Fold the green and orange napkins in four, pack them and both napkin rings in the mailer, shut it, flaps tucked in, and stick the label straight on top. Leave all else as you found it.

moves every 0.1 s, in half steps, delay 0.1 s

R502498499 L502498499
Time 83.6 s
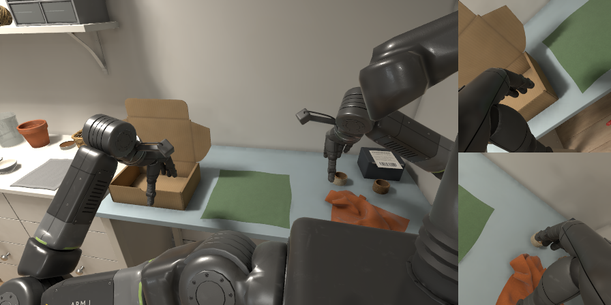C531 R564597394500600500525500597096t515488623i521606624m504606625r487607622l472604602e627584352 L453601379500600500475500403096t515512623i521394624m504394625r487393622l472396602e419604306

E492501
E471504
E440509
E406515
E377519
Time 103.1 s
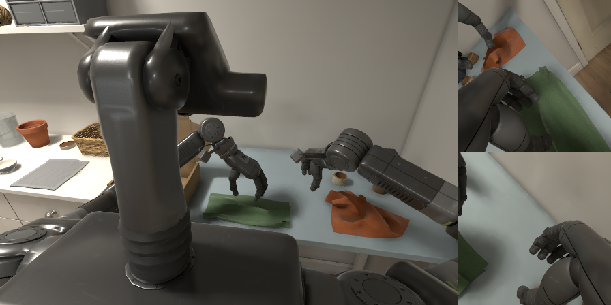C531 R554613400499599517493483598048t515515624i521579625m504578625r487579622l473581609e612589314 L508625398500600500405500530048t515485625i521422625m504422626r487421622l472419609e424611378

L498548494502494499500
L498556494500494500500
L501552496499496498500
L499542498
L498526499
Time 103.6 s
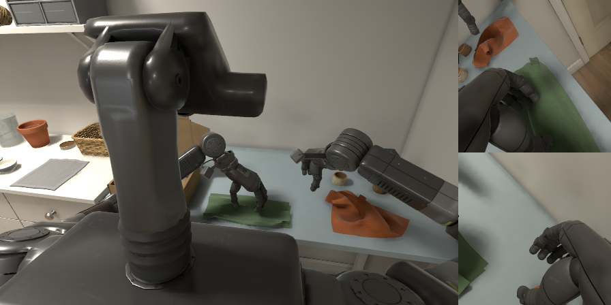C531 R554613400499599517493483598048t515515624i521579625m504578625r487579622l473581609e612589314 L509637397500600500403500526048t515485625i521422625m504422626r487421622l472419609e422618374

L498516499
hold
hold
hold
L498508499501498502500t500494500i500505500m500505500r500505500l500504500
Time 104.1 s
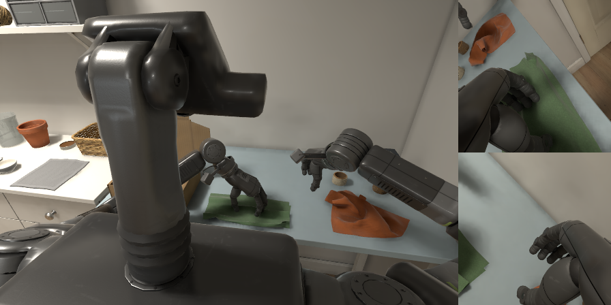C531 R554613400499599517493483598048t515515624i521579625m504578625r487579622l473581609e612589314 L509640397501600500403500526048t515485624i521422625m504422625r487421622l472419609e422619374

hold
L498508499499500502500i500505500r500505500
Lt500495500i500505500m500505500r500505500l500504500
Lt500495500i500505500m500505500r500505500l500504500
Lt500495500i500505500m500505500r500505500l500504500
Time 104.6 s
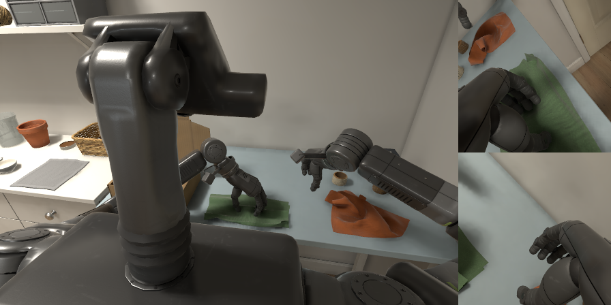C531 R554613400499599517493483598048t515515624i521579625m504578625r487579622l473581609e612589314 L509640397500600500403500526038t515481625i521427625m504429625r487429622l472425609e422619374

Lt500494500i500505500m500505500r500505500l500504500
Lt501494500i500505500m500505500r500505500l500505500
Lt501493500i500505500m500505500r500505500l500505500
Lt501493499i500505500m500505500r500506500l500505500
Lt500493499i500505500m500505500r500506500l500506500
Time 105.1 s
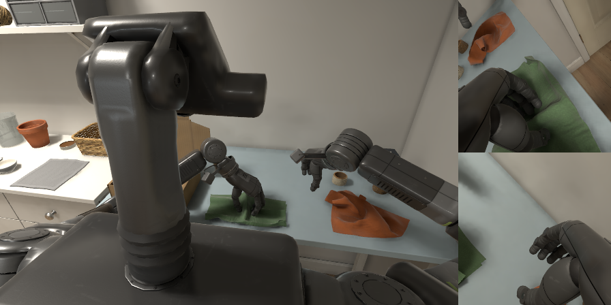C531 R554613400499599517493483598048t515515624i521579625m504578625r487579622l473581609e612589314 L509640397499600500403499526026t515476625i521434625m504436625r487437622l472432610e422619374

Lt500493499i500505500m500505500r500506500l500506500
Lt500495500i500505500m500505500r500506500l500506500
Lt500496500i500505500m500505500r500506500l500506500
Lt500496500i500505500m500505500r500506500l500506500
Lt500495500i500505500m500505500r500506500l500506500
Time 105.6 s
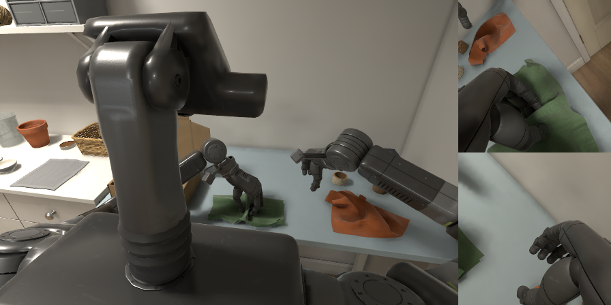C531 R554613400499599517494483598048t515515624i521579625m504578625r487579622l473581609e612589314 L509640397500600500403500526013t515469624i521440625m504443625r487445622l472441610e422619374

Lt500495500i500505500m500505500r500506500l501506500
Lt500495500i500505500m500505500r500505500l501506500
Lt500494500i500505500m500505500l501506500
L496506499t500494500i500505500m500505500
L496500499t501497500i500505500
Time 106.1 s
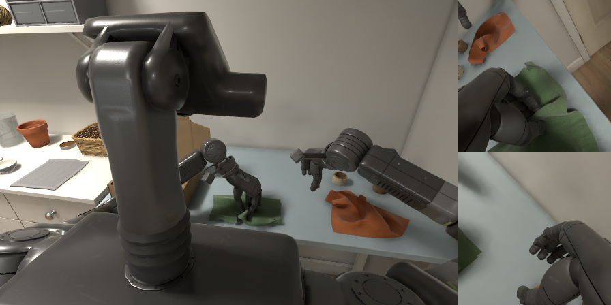C531 R554613400499599517493483598048t515515624i521579625m504578625r487579622l473581609e612589314 L509640397500600500403499526001t514465625i521447626m504450626r487453622l473450610e422619374

L496490499500500500500t501496499m500501499
L496466501t501489497i500505498m500503498
L494438502t501483495i500507498m500505498
L495414504t502480494i499509497m500506498
L493404506499500498500
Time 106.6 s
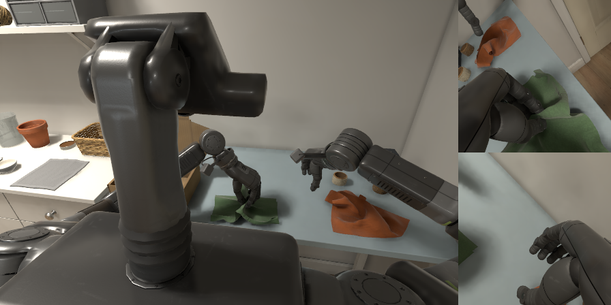C531 R554613400499599517493483598048t515515624i521579625m504578625r487579622l473581609e612589314 L508629398499600500403499526000t515462625i522448626m504451626r487453622l473451610e423614377

L490400509
L486406510t502482494i499511496m501506497
L472416518504504499500
L456434527506506500500
L436456537510508499500
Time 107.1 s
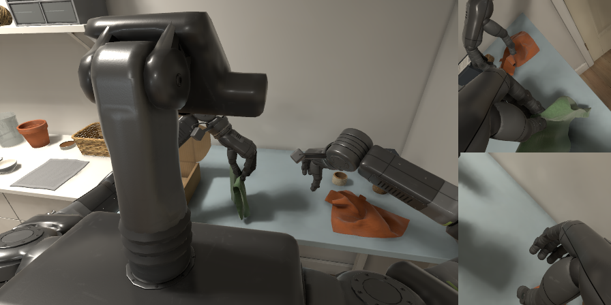C531 R554613400499599517494483598048t515515624i521579625m504578625r487579622l473581609e612589314 L502606403500600502404500528000t515462625i522448626m504451626r487453622l473451610e424601382

L423470544512510499500
L420480547512512499500
L425482544512510499500
L441488533510508499500
L460490522506506500500
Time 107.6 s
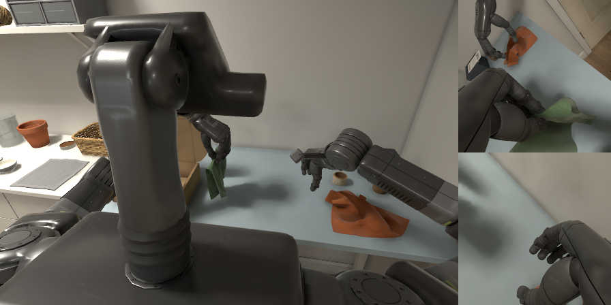C531 R554613400499599517493483598048t515515624i521579625m504578625r487579622l473581609e612589314 L485601414502599512406498535000t515462625i522448626m504451626r487453622l473451610e415597382

L480494510
hold
hold
hold
hold
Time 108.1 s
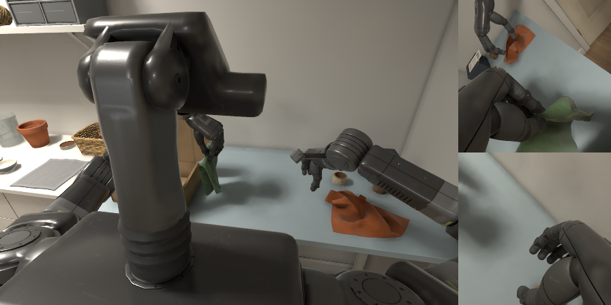C531 R554613400499599517493483598048t515515624i521579625m504578625r487579622l473581609e612589313 L482600416502599514407497537000t515462625i522448626m504451626r487453622l473451610e412596382

hold
hold
hold
hold
hold
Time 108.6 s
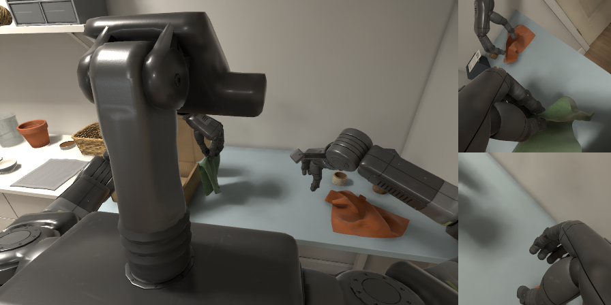C531 R554613400499599517493483598048t515515624i521579625m504578625r487579622l473581609e612589313 L482600416502599514407497537000t515462625i522448626m504451626r487453622l473451610e412596382

hold
hold
hold
hold
hold
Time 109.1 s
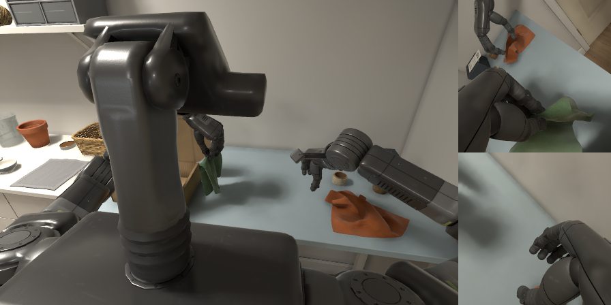C531 R554613400499599517493483598048t515515624i521579625m504578625r487579622l473581609e612589314 L482600416502599514407497537000t515462625i522448626m504451626r487453622l473451610e412596382

hold
hold
hold
hold
hold
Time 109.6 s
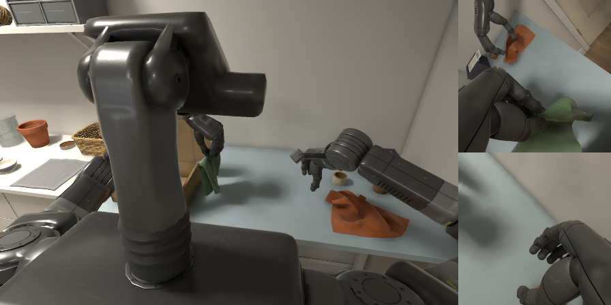C531 R554613400499599517493483598048t515515624i521579625m504578625r487579622l473581609e612589314 L482600416502599514407497537000t515462625i522448626m504451626r487453622l473451610e412596382

hold
hold
hold
hold
hold
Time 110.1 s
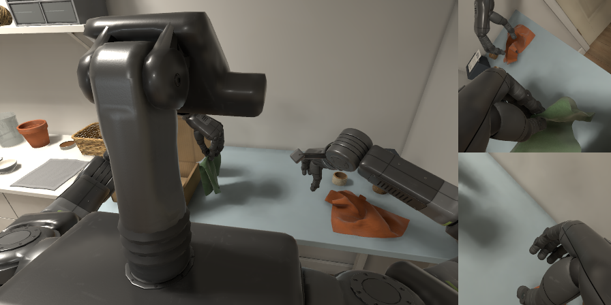C531 R554613400499599517493483598048t515515624i521579625m504578625r487579622l473581609e612589314 L482600416502599514407497537000t515462625i522448626m504451626r487453622l473451610e412596382

hold
hold
L488500501
L474504503
L456510506
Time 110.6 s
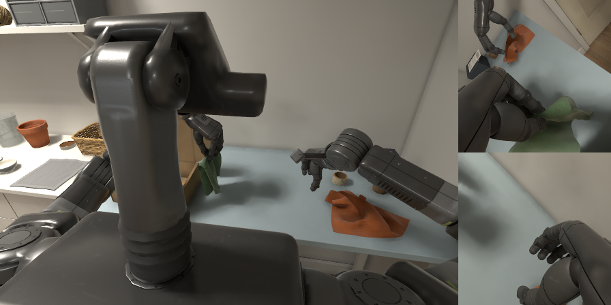C531 R554613400499599517493483598048t515515624i521579625m504578625r487579622l473581609e612589313 L480601416502599514407497537000t515462625i522448626m504451626r487453622l473451610e412596382

L440512509
L430514509e439498484
L428518510e434492481
L430522511
L436530510
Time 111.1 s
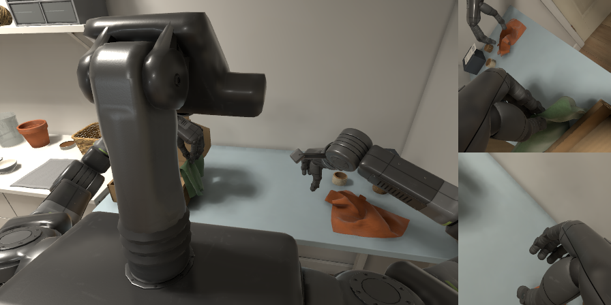C531 R554613400499599517493483598048t515515624i521579625m504578625r487579622l473581609e612589313 L463606419502599514407497537000t515462625i522448626m504451626r487453622l473451610e397597377

L441540510
L446548509
L448552508
L450552508
L448552508
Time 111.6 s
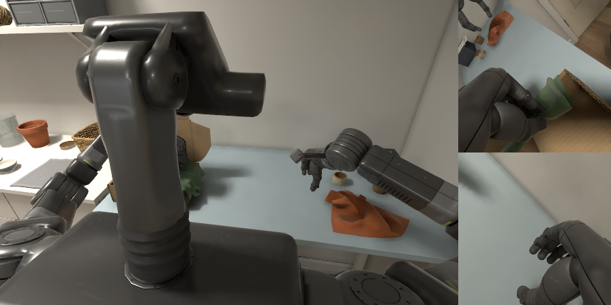C531 R554613400499599517493483598048t515515624i521579625m504578625r487579622l473581609e612589313 L448619422503599514407497537000t515462625i522448626m504451626r487453622l473451610e388603371

L448552508
L448552508
L450552508
L450548508
L452542507
